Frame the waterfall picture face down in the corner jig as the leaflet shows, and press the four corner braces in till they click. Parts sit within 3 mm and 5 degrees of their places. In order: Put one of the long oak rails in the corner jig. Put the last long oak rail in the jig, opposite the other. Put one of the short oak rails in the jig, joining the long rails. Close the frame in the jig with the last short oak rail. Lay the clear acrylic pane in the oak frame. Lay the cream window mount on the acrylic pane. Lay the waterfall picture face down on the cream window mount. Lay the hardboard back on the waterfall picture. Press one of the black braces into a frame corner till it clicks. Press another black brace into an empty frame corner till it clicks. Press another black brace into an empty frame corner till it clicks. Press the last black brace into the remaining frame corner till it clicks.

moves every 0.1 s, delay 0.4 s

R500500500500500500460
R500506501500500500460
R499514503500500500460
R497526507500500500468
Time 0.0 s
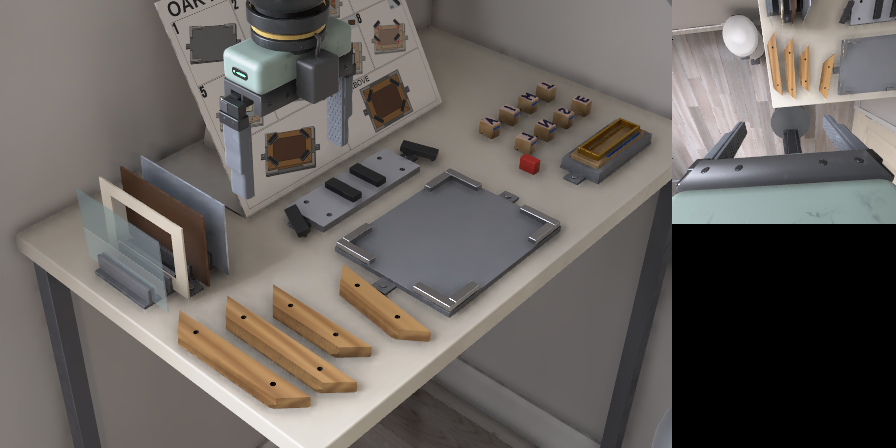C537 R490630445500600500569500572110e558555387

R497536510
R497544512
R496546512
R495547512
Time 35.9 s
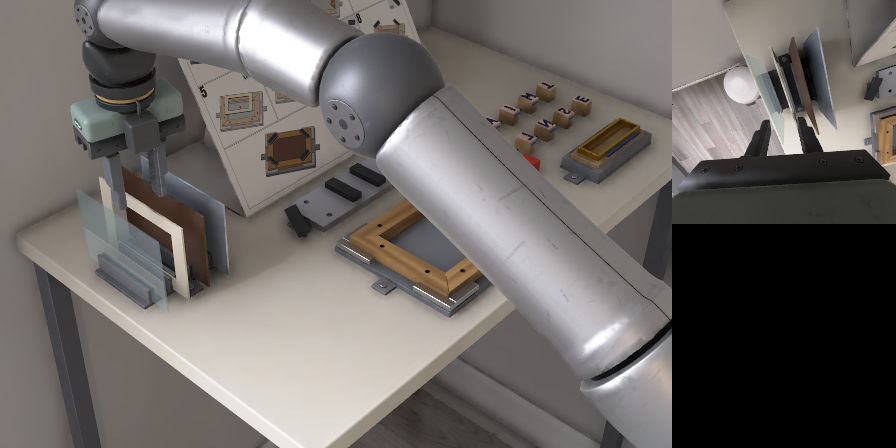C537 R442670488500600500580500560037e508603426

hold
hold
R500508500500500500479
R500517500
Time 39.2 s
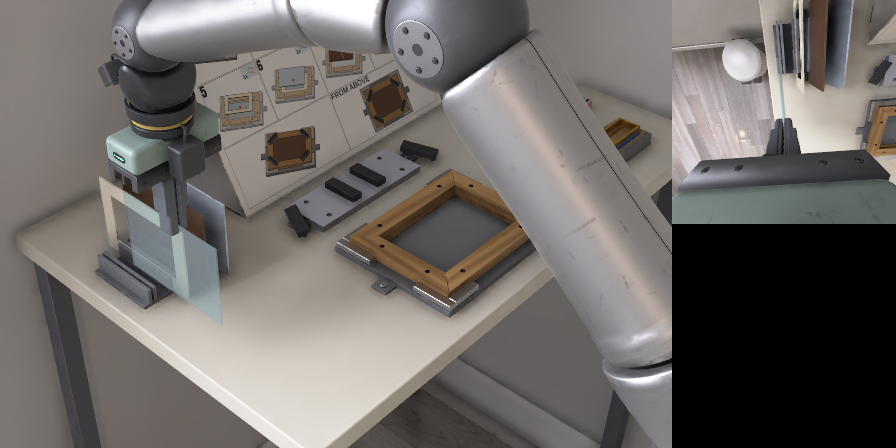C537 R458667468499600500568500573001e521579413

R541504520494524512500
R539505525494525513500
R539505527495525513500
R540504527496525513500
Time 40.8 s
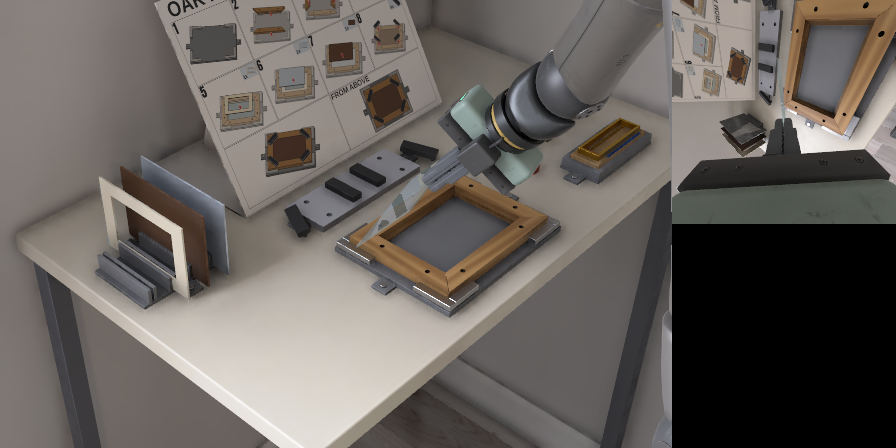C537 R530671500444575537565567463001e565563415

R501506501
hold
hold
hold
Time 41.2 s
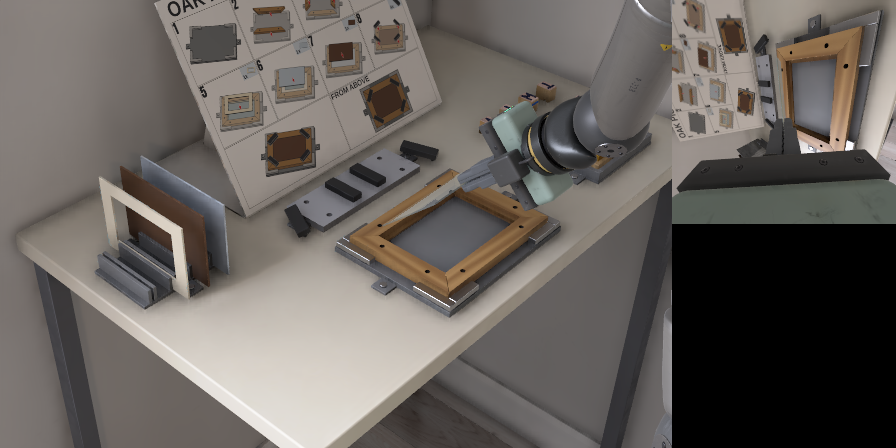C537 R540678507446567550550574454001e569566422

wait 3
R500504500498501502500
R499508500497501504500
R499509501
R499506501
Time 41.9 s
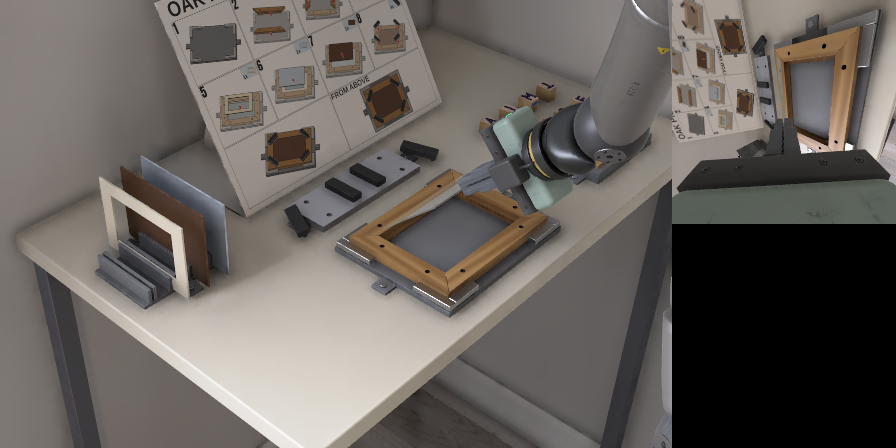C537 R540678507446567550549574454001e569567423

R500503501
R501501502
R500503501502500498500
R498506499503500496500
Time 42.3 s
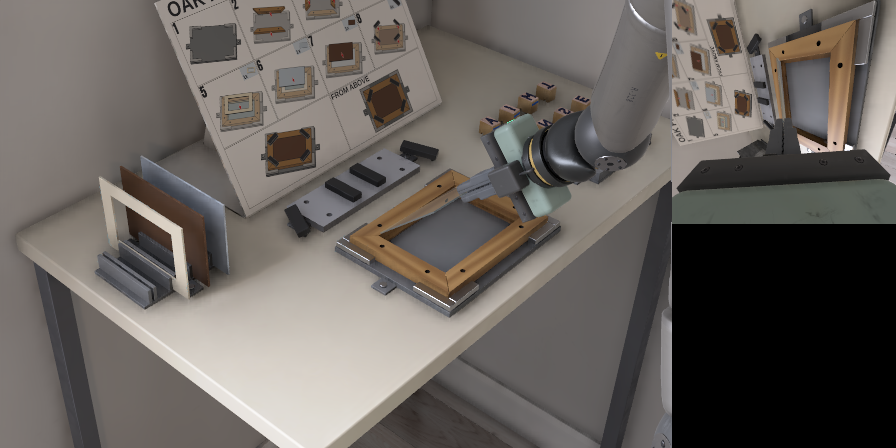C537 R539681507444567549546574452001e570568426

R498505499502500497500
R499502500
R500501500
hold
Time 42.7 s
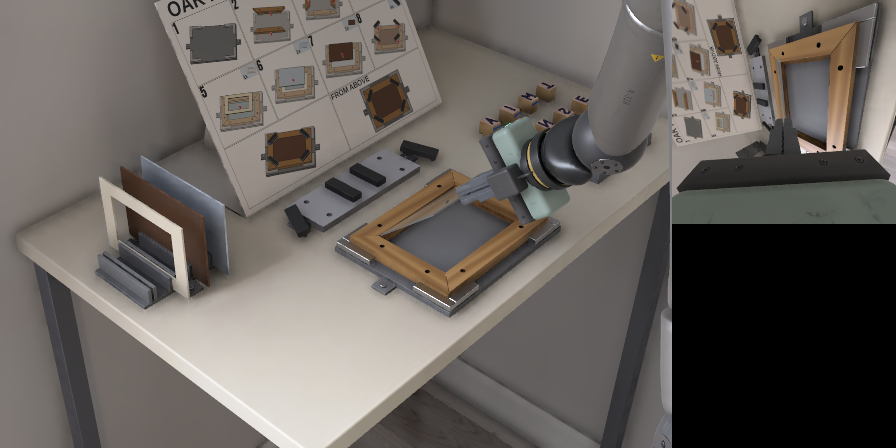C537 R539683508445567550548574453001e569569427

hold
R500500500500500500516
hold
hold
hold
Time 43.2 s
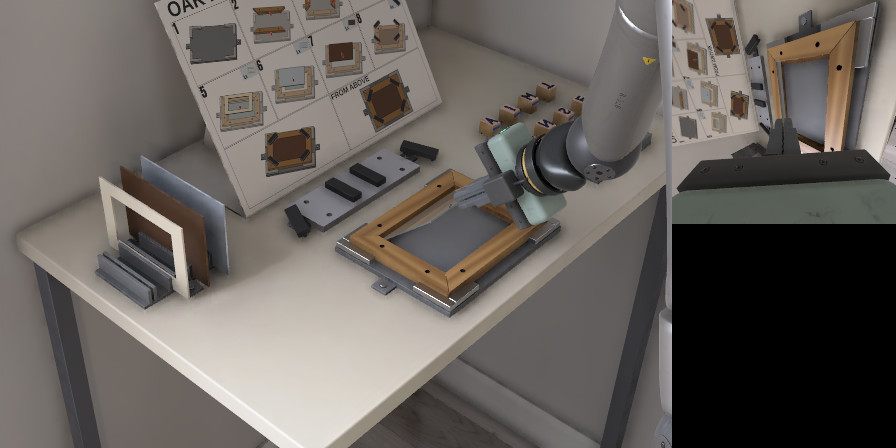C537 R539684508446567551549574454001e568569427

hold
R502503499
R503507497
R504510496
R505512495
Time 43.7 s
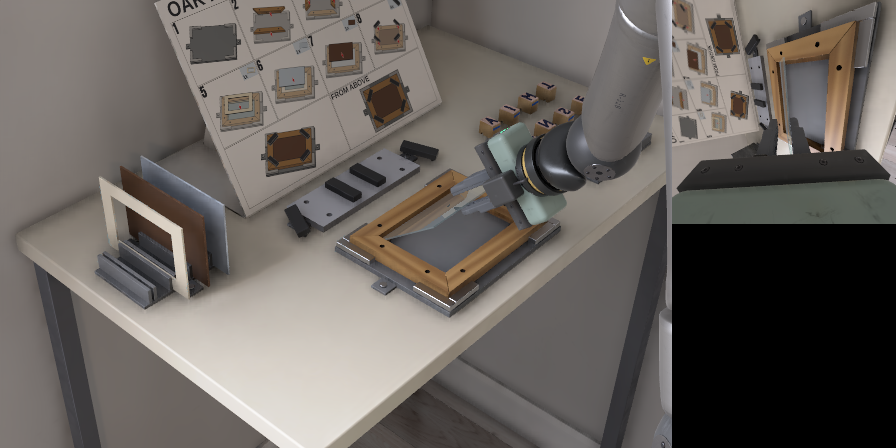C537 R539684508446567551549574454016e568569427

R505513496
R504513496
R503512497
R503511497
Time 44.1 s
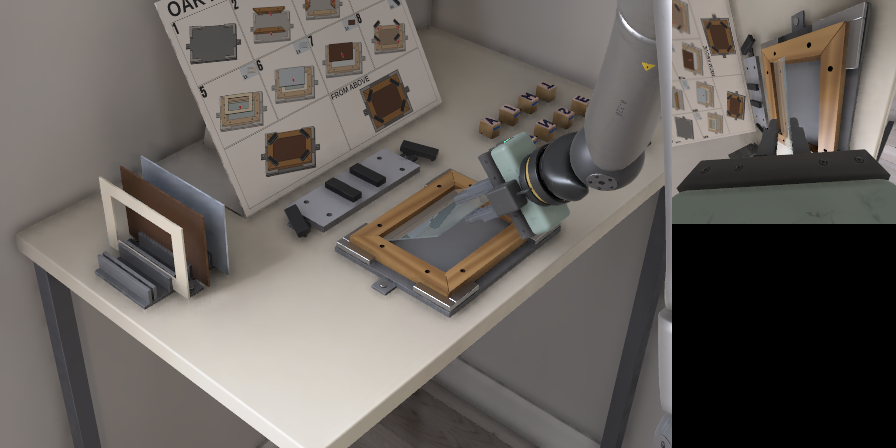C537 R540687506446567551549574454016e569570429

R504506496
R505501495
R506500495
R505499495
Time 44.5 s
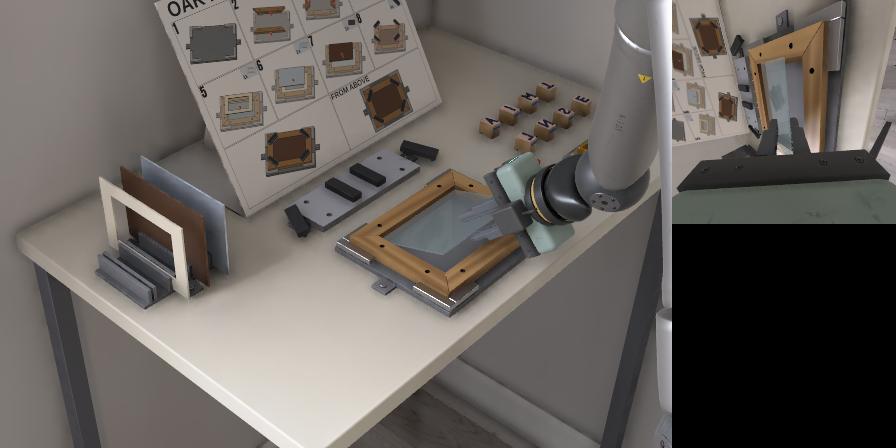C537 R542693505446567551549574454016e569573432

R505495495
R504493496
R503495497
hold
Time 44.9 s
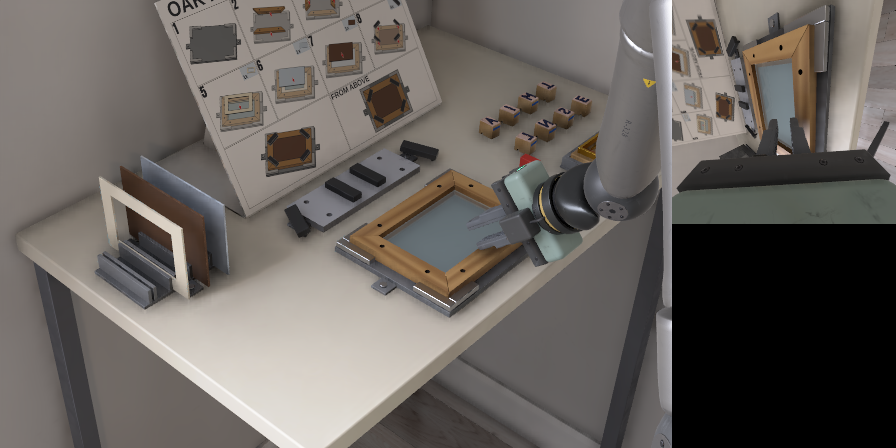C537 R544694503446567551549574454016e569573433

hold
hold
R491496500500496498500
R480492499499491496500
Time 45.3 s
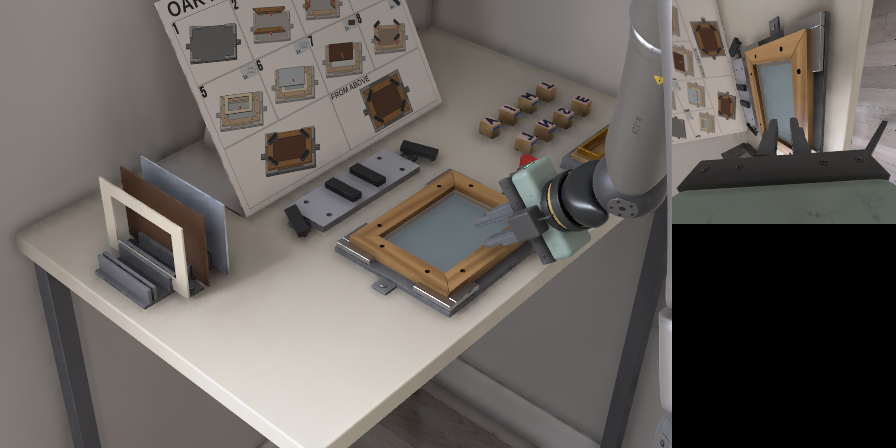C537 R546692501446567551549574454016e570572430

R468488497497487493500
R460486496496484491500
R454484495497481490500
R453484495497480490500
R453485496498480489500
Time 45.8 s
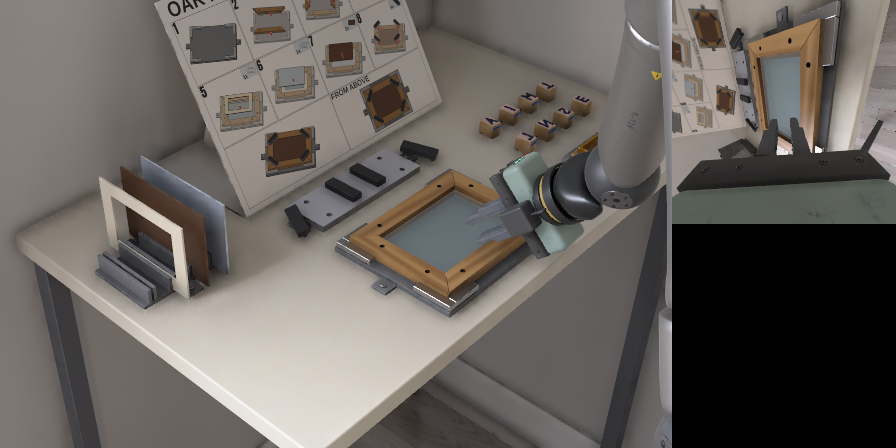C537 R543690501445568548552573456016e569571429

R453486496498480489500
R452487495498480489500
R453488495499480488500
R453490496500480488500
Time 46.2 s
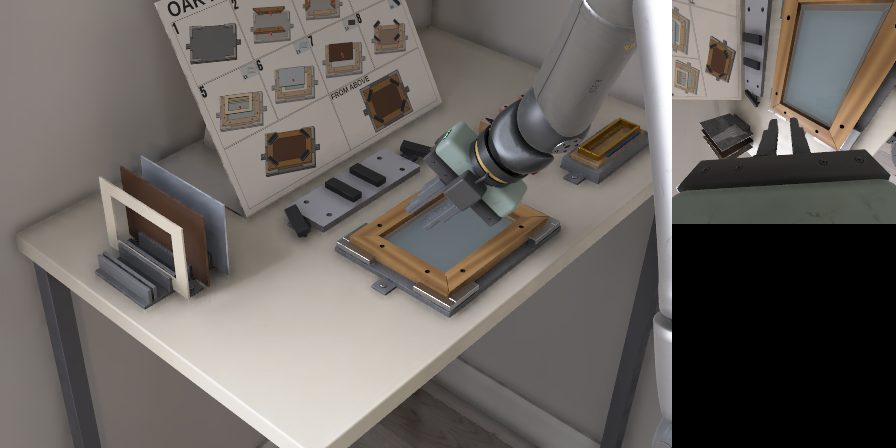C537 R522683499445579528574561472016e561568424

R453491497500480489500
R453492497501480489500
R452492497501480489500
R452493497502479489500
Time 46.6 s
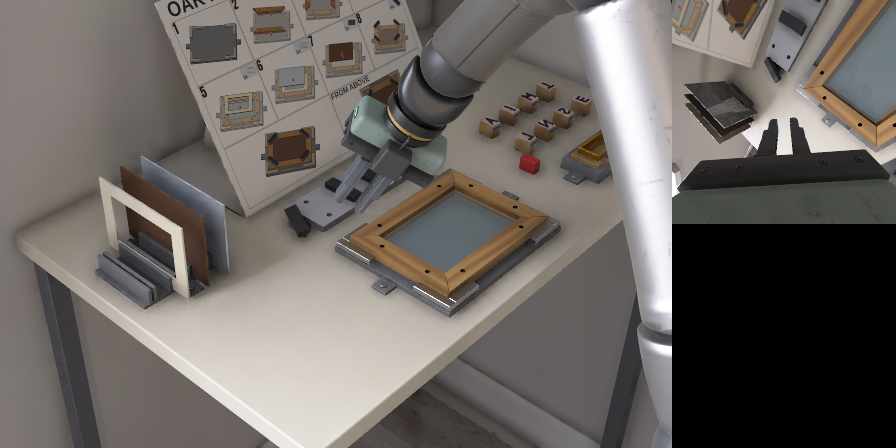C537 R504678497453587512587548493016e548570422

R453495498502479489500e463526504
R452496498503480489500
R452497498503479489500
R454497499504480489500
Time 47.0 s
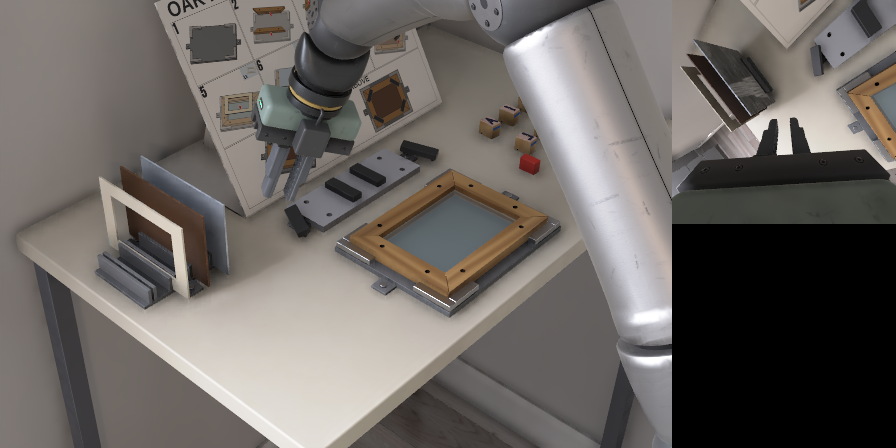C537 R483673495467594501592532521016e534577423

R457498500504482490500
R466499500503485493500
R478500501502490496500
R489499500501495498500
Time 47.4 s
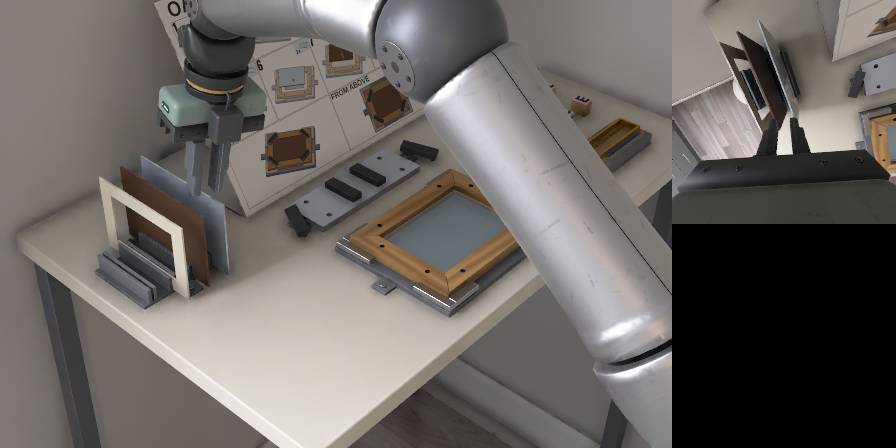C537 R459671494487599496583513555016e518590425

hold
hold
hold
hold
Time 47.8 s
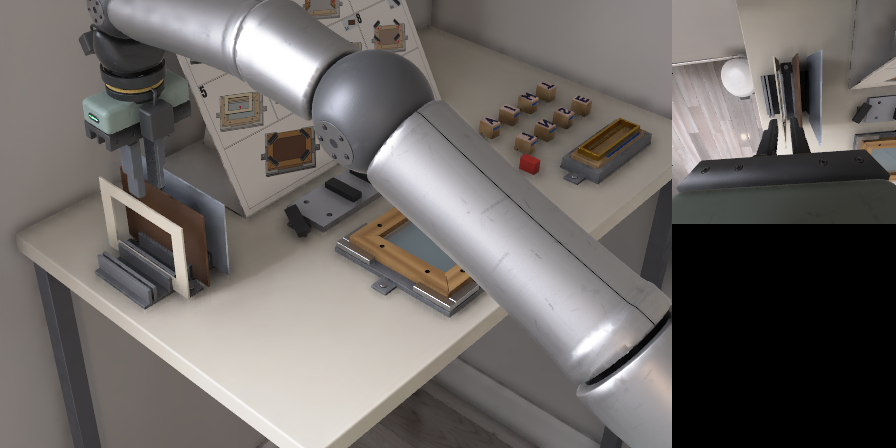C537 R444670494500600499569501572016e507607429

R500509501
R500517501
R500519500
R500515500
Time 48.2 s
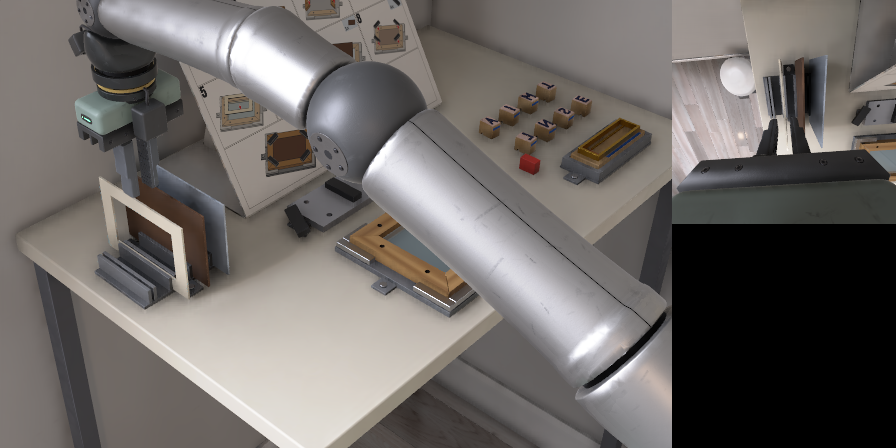C537 R443670493500600500568500573016e506609429

R500509500
R500503500
hold
hold
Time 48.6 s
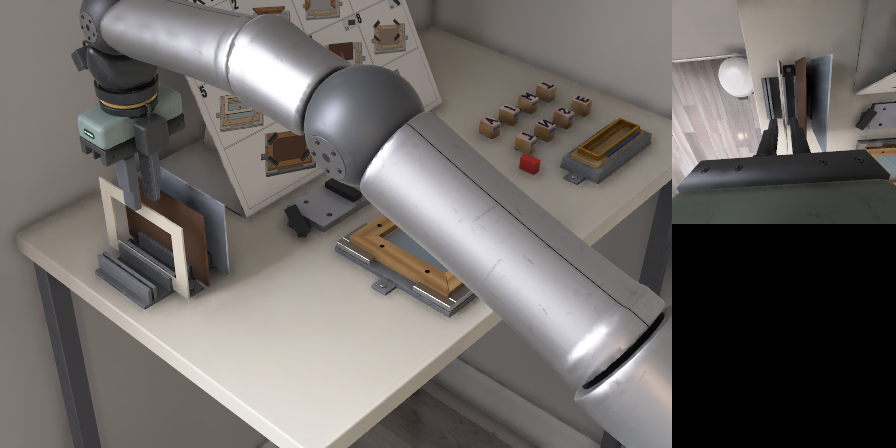C537 R443676494500600500568500573016e506610429

R500500500500500500494
hold
R500500500500500500497
hold
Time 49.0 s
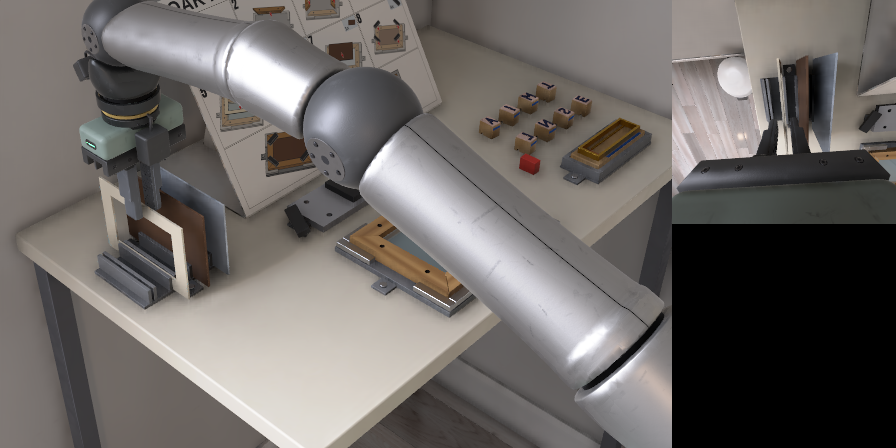C537 R443678494500600500568500573016e505610429

R500500500500500500497
hold
R500498500
R500489500
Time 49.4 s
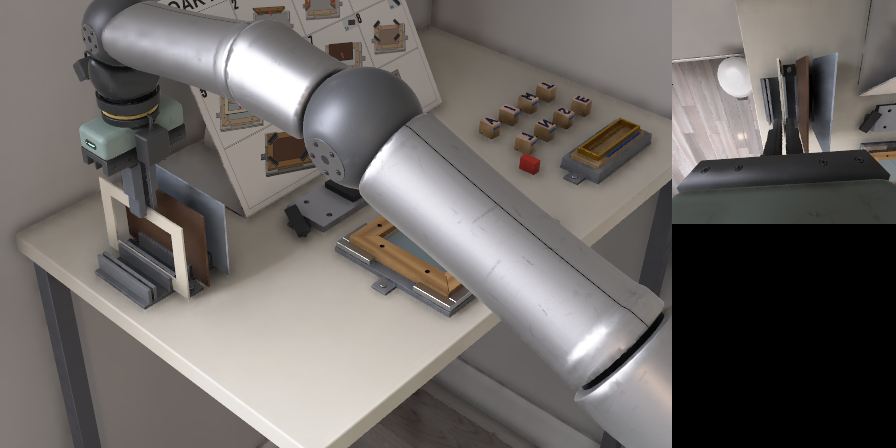C537 R443678494500600500568500573005e505610429

R502480498
R513479488500500500504
R525482476
R534486467
